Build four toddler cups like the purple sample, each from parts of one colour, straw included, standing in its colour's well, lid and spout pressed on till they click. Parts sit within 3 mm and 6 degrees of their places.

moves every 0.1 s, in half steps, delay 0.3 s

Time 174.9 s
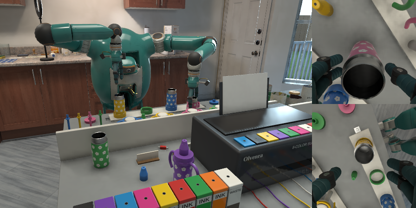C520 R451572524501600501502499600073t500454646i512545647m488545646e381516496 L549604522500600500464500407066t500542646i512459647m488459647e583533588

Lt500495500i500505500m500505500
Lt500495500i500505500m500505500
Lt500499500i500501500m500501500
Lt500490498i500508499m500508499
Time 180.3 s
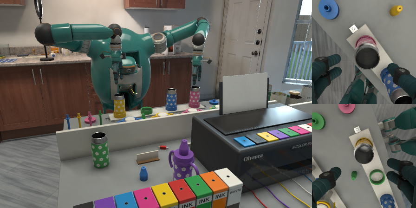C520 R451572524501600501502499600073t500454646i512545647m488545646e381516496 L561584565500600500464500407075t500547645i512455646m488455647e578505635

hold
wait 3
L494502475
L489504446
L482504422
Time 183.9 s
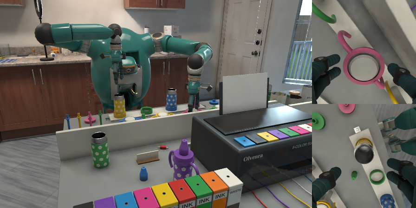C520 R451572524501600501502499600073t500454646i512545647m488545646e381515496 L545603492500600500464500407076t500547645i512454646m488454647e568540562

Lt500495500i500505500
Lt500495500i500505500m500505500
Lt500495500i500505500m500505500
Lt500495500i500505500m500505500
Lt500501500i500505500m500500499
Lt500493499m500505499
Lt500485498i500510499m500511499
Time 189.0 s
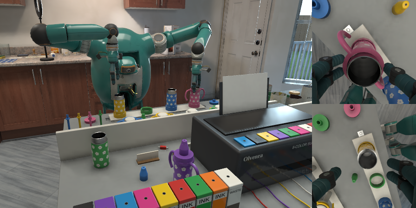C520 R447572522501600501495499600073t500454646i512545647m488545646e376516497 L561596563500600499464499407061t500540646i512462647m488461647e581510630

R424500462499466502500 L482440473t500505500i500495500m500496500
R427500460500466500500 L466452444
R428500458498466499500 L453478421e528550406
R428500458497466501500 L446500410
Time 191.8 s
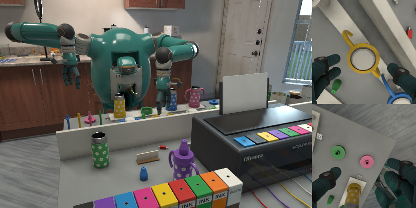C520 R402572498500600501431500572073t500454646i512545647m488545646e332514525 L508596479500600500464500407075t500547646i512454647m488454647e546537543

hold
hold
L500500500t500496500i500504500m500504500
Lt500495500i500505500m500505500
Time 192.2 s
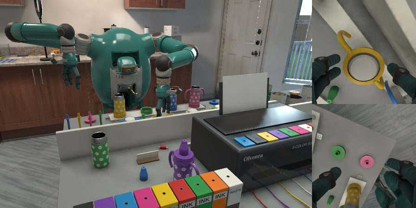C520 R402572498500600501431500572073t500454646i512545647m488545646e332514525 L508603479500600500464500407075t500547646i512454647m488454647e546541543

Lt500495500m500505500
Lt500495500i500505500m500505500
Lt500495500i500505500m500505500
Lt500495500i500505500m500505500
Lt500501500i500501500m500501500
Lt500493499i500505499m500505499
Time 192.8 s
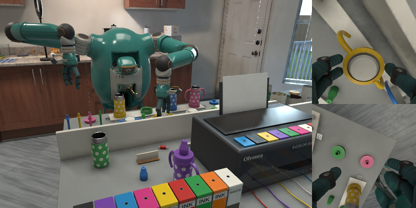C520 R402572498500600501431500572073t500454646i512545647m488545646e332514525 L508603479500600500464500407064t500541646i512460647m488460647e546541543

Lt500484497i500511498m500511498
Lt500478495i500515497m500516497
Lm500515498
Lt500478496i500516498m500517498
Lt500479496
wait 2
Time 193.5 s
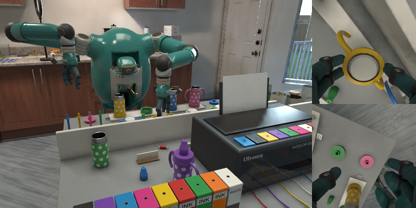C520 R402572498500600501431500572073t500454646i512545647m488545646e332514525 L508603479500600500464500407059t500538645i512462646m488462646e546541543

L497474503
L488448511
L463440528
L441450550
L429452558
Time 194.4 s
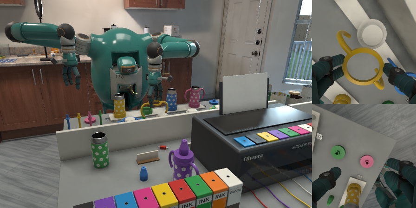C520 R402572498500600501431500572073t500454646i512545647m488545646e332514525 L497589488500600499464499407059t500538645i512462647m488461647e547535543

L427456560
L427454560
L427454560
L427456560
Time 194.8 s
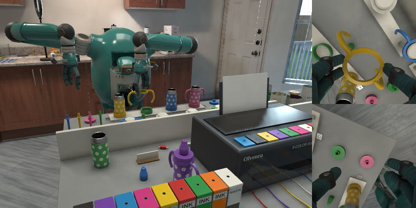C520 R402572498500600501431500572073t500454646i512545647m488545646e332514525 L481579501500600499464499407059t500538645i512462647m488461647e544530541

L427464560e455450489
L428492556499500502500e455460489
L436528550e458494488
L459568533
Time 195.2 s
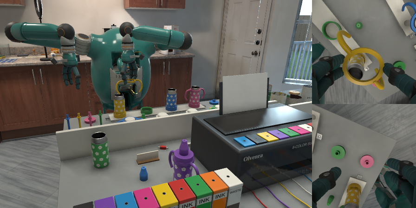C520 R402572498500600501431500572073t500454646i512545647m488545646e332514525 L465569514500600500464500407059t500538645i512462647m488461647e535524537

L483586513
L496584505
L499562502
L500532500
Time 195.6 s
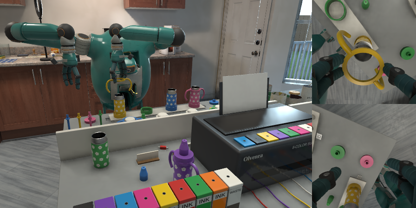C520 R402572498500600501431500572073t500454646i512545647m488545646e332514525 L452574525500600499464499407059t500538645i512462647m488461647e526521535

hold
hold
L501500498
L501502498
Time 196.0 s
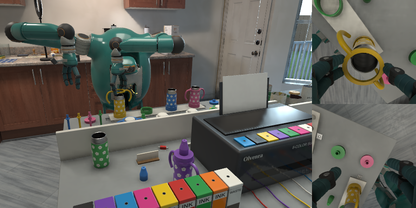C520 R402572498500600501431500572073t500454646i512545647m488545646e332514525 L451588525499600499464499407059t500538645i512462647m488461647e526530534

L501512498
L501522496
L501526496
L499526497
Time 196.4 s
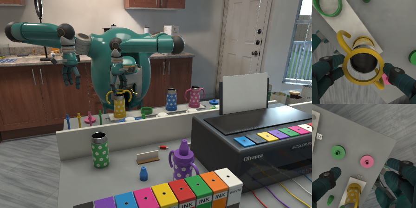C520 R402572498500600501431500572073t500454646i512545647m488545646e332514525 L451588525499600499464499407059t500538645i512462647m488461647e526530534

L498526499
L499526502
L500516500
hold
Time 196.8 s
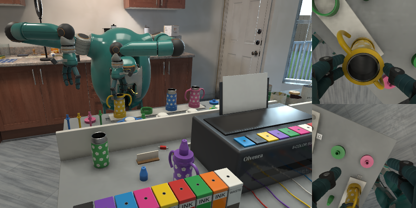C520 R402572498500600501431500572073t500454646i512545647m488545646e332514525 L451594525499600499464499407059t500538645i512462647m488461647e526533534

hold
Lt500484497i500513498m500513498
L500500500t500495500i500504500m500505500
L500498500t500501500i500499500m500499500
L500494500t500502500i500498500m500498500
L500480500t500503500i500497500m500497500
L502464501t500503500i500496500m500496500
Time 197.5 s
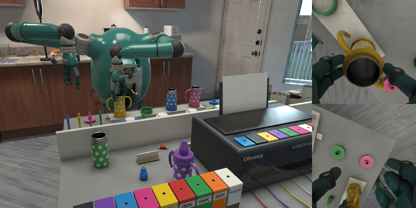C520 R402572498500600501431500572073t500454646i512545647m488545646e332514525 L451597525499600499464499407059t500538645i512462647m488461647e526535534

L502458501t500507500i500493500m500494500
L500462500t500505500i500495500m500496500
L498478499
hold
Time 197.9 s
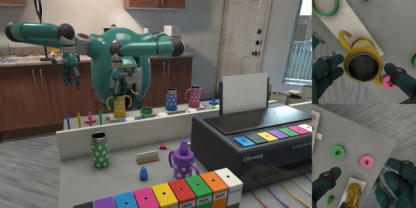C520 R402572498500600501431500572073t500454646i512545647m488545646e332514525 L451592525499600499464499407066t500542645i512459647m488458647e526532534

L500500500
hold
R496500499 L498498499t500496500i500504500m500504500
R484500490500492500500 L485486495t500488500i500512500m500512500
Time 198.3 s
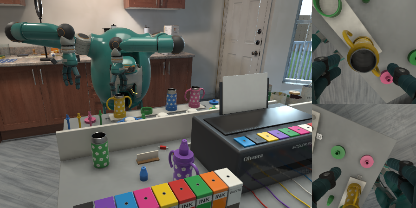C520 R402572498500600501431500572073t500454646i512545647m488545646e332514525 L451587525499600499464499407075t500547645i512455647m488455647e526529534

R470500483500486500500 L466476488t500488500
R453500476498480499500 L436486478t500488500i500512500m500512500
R441500469498474499500 L413504470t500488500i500512500m500512500
R436500465500472500500 L402516465t500495500i500504500m500504500
R440500467499472502500 L402520465500500500500t500494499i500505499m500505499
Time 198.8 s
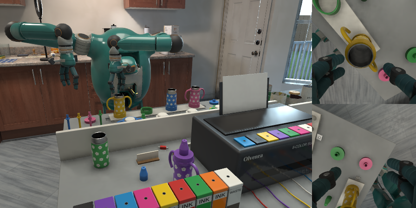C520 R398572496500600501427500569073t500454646i512545647m488545646e330514527 L448584523499600499464499407058t500538646i512463647m488463647e522528533

R452500473499476502500 L410534467500500500500t500497500i500504500m500504500
R466500482500484500500 L421552471500500500500t500496499i500504499m500504499
R482500490500492500500 L442574478t500489497i500509498m500509498
L463586485t500498500i500501500m500501500
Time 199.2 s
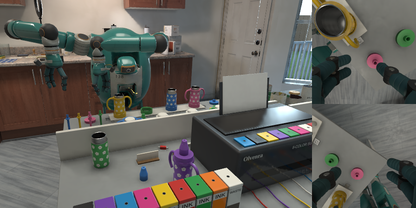C520 R387572490500600500416500555073t500454646i512545647m488545646e326511535 L430586517500600500464500407040t500529646i512471647m488471647e501528532

L482580492t500493498i500506499m500506499
L494560498t500503502i500498501m500498501
L500534500t500503502i500499501m500499501
Lt500504502
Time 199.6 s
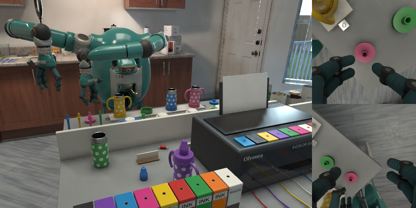C520 R380572487500600500411500546073t500454646i512545647m488545646e325510537 L414601512500600501464501407025t500520644i512478645m488478645e485536534

hold
Lt500501500
L500504500
L497522501
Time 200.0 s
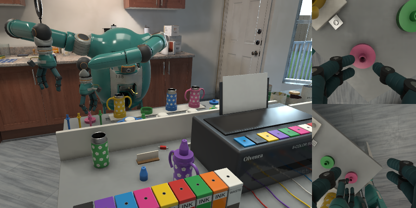C520 R380572487500600500411500546073t500454646i512545647m488545646e325510537 L414610511500600500464500407029t500523646i512477647m488477647e484540535

L494540504
L495546502
L499540502
L500524500
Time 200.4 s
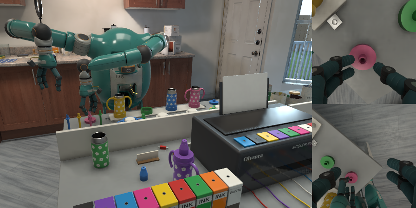C520 R380572487500600500411500546073t500454646i512545647m488545646e325510537 L413613512500600500464500407030t500524646i512477647m488477647e484542535

hold
hold
hold
Lt500495500i500505500m500505500
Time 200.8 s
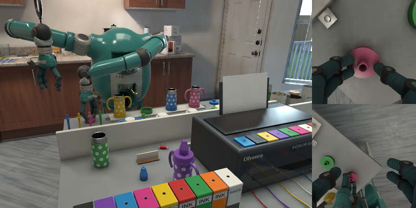C520 R380572487500600500411500546073t500454646i512545647m488545646e325510537 L413620512500600500464500407030t500524646i512477647m488477647e482546537

hold
Lt500495500i500505500m500505500
Lt500495500i500505500m500505500
Lt500495500i500505500m500505500
Lt500495500i500505500m500505500
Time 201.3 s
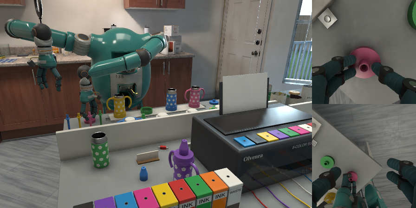C520 R380572487500600500411500546073t500454646i512545647m488545646e325510537 L413620512500600500464500407022t500520646i512480647m488481647e482546537

Lt500495500i500505500m500505500
Lt500497500i500505500m500501500
Lt500496498i500503499m500503499
Lt500489495i500507496m500508496
Lt500483492i500512495m500513495
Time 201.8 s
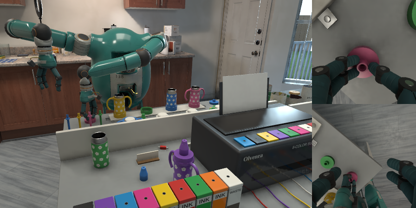C520 R380572487500600500411500546073t500454646i512545647m488545646e325510537 L413620512500600500464500407013t500515646i512485647m488485647e482546536

Lt500483492i500512495m500513495
Li500512495m500513495
hold
hold
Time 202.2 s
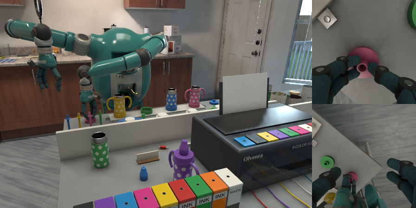C520 R380572487500600500411500546073t500454646i512545647m488545646e325510537 L413620512500600500464500407010t500514645i512487646m488487646e482546536

L500472500
L500440500
L500412500
L499400502
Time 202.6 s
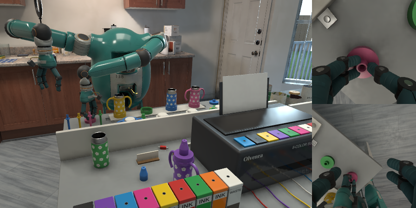C520 R380572487500600500411500546073t500454646i512545647m488545646e325510537 L413619512500600500464500407009t500513645i512487646m488487646e482546537

L504394501
L511396504
L532404511
L557420519
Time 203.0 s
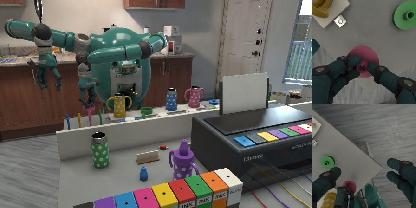C520 R380572487500600500411500546073t500454646i512545647m488545646e325510537 L413603512500600500464500407009t500513645i512487646m488487646e484536535

L581450528e586482489
L595476532
L600492534
L602498535
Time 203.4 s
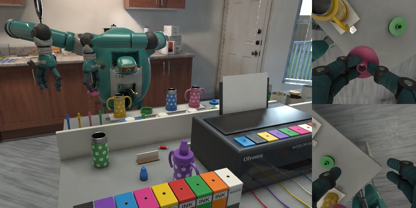C520 R380572487500600500411500546073t500454646i512545647m488545646e325510537 L422580515500600499464499407009t500513645i512487646m488487646e493525533

L602502535
L602504535501500498500
L602502535
L602502535
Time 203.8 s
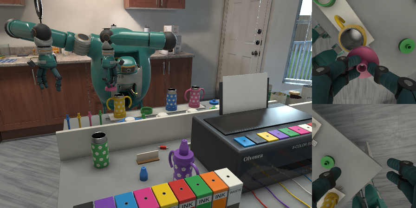C520 R380572487500600500411500546073t500454646i512545647m488545646e325510537 L441578522499600499464499407009t500513645i512487646m488487646e515525533

L602502535
L602500535
L602500535
L600500536
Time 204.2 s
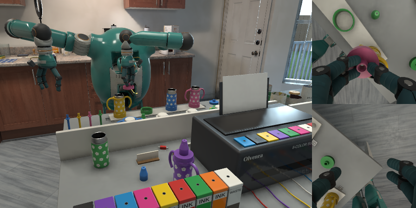C520 R380572487500600500411500546073t500454646i512545647m488545646e325510537 L464579529500600499464499407009t500513645i512487646m488487646e538526539

L600502536
L600502534
L602500535
L602500535
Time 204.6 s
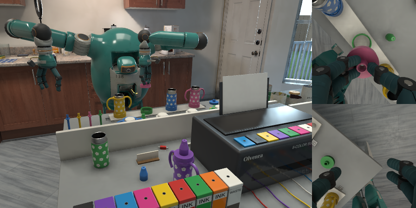C520 R380572487500600500411500546073t500454646i512545647m488545646e325510537 L489579538499600499464499407009t500513645i512487646m488487646e559526552

L600500534
L600500534
L602500535e533464632
L602500535
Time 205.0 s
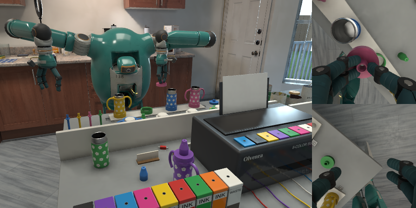C520 R380572487500600500411500546073t500454646i512545647m488545646e325510537 L511579545499600500464499407009t500513645i512487646m488487646e577525575

L600500536
L600500534
L602500535
L598500534
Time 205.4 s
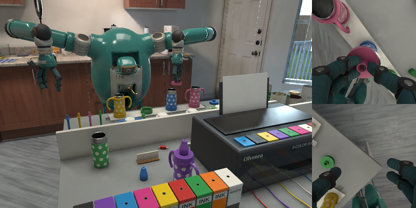C520 R380572487500600500411500546073t500454646i512545647m488545646e325511537 L533579553499600500464499407009t500513645i512487646m488487646e585518604

L581500528
L561500521
L532498511
L509500503
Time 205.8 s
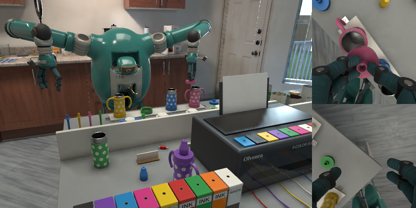C520 R380572487500600500411500546073t500454646i512545647m488545646e325510537 L555579560499600499464499407009t500513645i512487646m488487646e581509628

hold
hold
L498512499
L497526501
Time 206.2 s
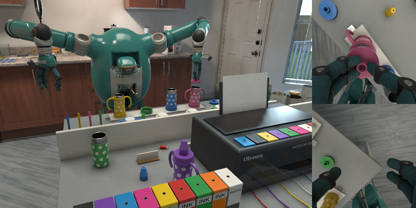C520 R380572487500600500411500546073t500454646i512545647m488545646e325510537 L561579563499600500464499407009t500513645i512487646m488487646e579505634

L497532501
L498530499m500514494
L500528500
L500526500
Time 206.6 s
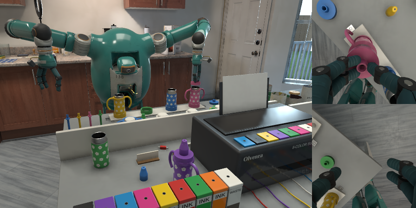C520 R380572487500600500411500546073t500454646i512545647m488545646e325510537 L560582563500600500464499407009t500513645i512487646m488487646e579506633

L499524502
L500522500
L500524500
L499530502
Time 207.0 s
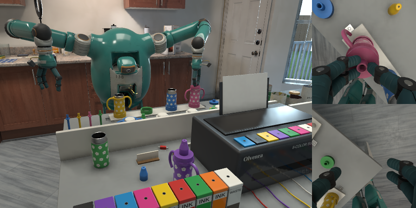C520 R380572487500600500411500546073t500454646i512545647m488545646e325510537 L560589563500600500464500407009t500513645i512487646m488487646e580507632

L499530502m500513496
L499528502
L503502497500500500500
hold
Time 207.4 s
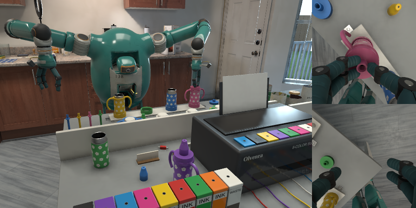C520 R380572487500600500411500546073t500454646i512545647m488545646e325510537 L560590562500600499464499407009t500513644i512487645m488487645e581508631

hold
hold
hold
L503498499
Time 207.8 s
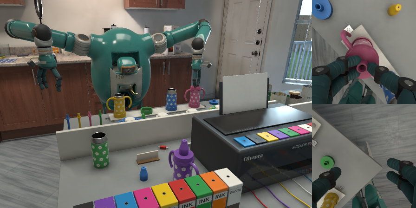C520 R380572487500600500411500546073t500454646i512545647m488545646e325511536 L561589562500600499464499407009t500513645i512487646m488487646e581508631

L503494499
L501492498500500500500
hold
hold
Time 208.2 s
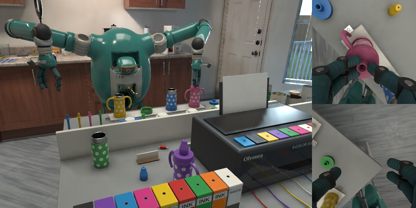C520 R380572487500600500411500546073t500454646i512545647m488545646e325510537 L561589562500600499464499407009t500513645i512487646m488487646e581508631

R500502500 L500500500
hold
L500500500500494500500
L500502500500490500500
L500504500500488500500
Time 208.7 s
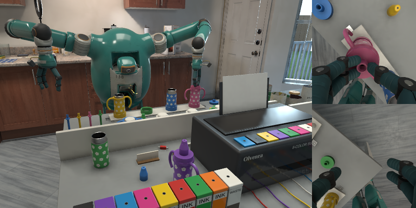C520 R380572487500600500411500546073t500454646i512545647m488545646e325510537 L561588562500600499464499407009t500513645i512487646m488487646e580508631

L500506500500488500500
hold
hold
Lt500487495i500508497m500510496
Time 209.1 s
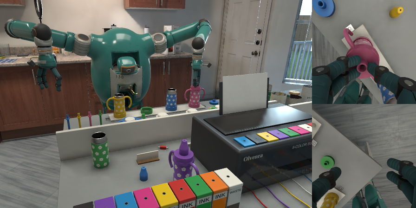C520 R380572487500600500411500546073t500454646i512545647m488545646e325510537 L561589562500600499471499404009t500513645i512487646m488487646e581508631

Lt500496498i500503499m500503499
L500498500t500501500i500499500m500499500
L503494499t500502500i500498500m500498500
L511478498t500503500i500497500m500497500
L527466496t500504500i500496500m500496500
L558486492500502500500t500507500i500493500m500492500
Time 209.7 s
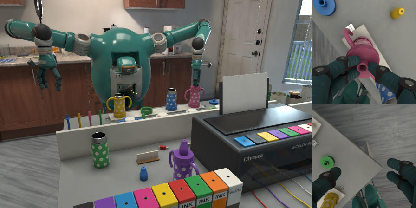C520 R380572487500600500411500546073t500454646i512545647m488545646e325510537 L561589562500600499472499404012t500515645i512486646m488486646e581508631

L587516487500504500500t500506500
L602532486500506500500t500505500i500495500
L604532487
L602530486500504500500
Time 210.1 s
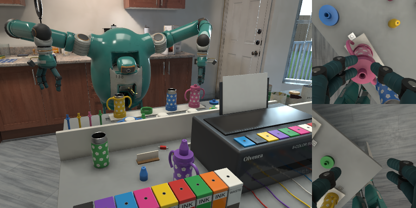C520 R380572487500600500411500546073t500454646i512545647m488545646e325510537 L570585561500600499471499404023t500520645i512481646m488480646e580507633

L602530486500506500500
L602532486
L602534486499504497500
L593544487499504497500
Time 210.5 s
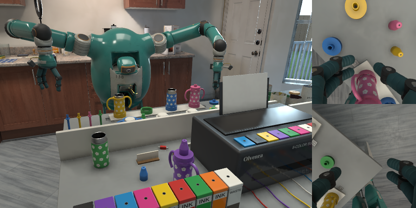C520 R380572487500600500411500546073t500454646i512545647m488545646e325510537 L592592558499600499468499405030t500524645i512477646m488477646e582511629

L580556489501504498500
L551560492
L522556497
L504534499
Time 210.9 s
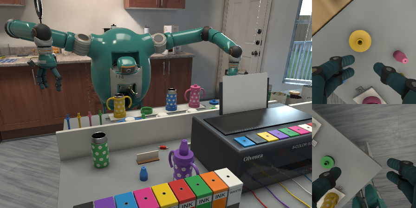C520 R380572487500600500411500546073t500454646i512545647m488545646e325510537 L614601555499600499465499406030t500524645i512477646m488477646e585519622

hold
hold
L500500500
L500504500
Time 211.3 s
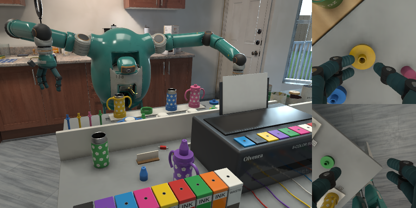C520 R380572487500600500411500546073t500454646i512545647m488545646e325510537 L618611554500600500464500407030t500524645i512477646m488477646e586527617

L497520503e499496496
L494538506e501508498
L497542503e501518496
L499540504e503520492
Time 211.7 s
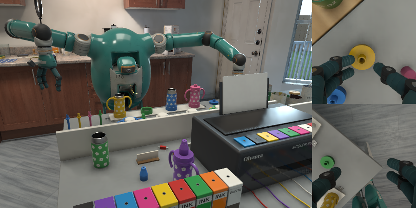C520 R380572487500600500411500546073t500454646i512545647m488545646e325510537 L618611554500600500464500407030t500524645i512477646m488477646e586527617

L500520500e499504496
Le501504498
hold
hold
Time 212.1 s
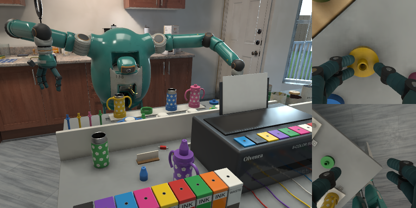C520 R380572487500600500411500546073t500454646i512545647m488545646e325510537 L618620555500600500464500407030t500524645i512477646m488477646e587529616

Lt500496501i500503501m500503501
Lt500496500
Lt500495500i500504500m500504500
Lt500494500i500505500m500505500
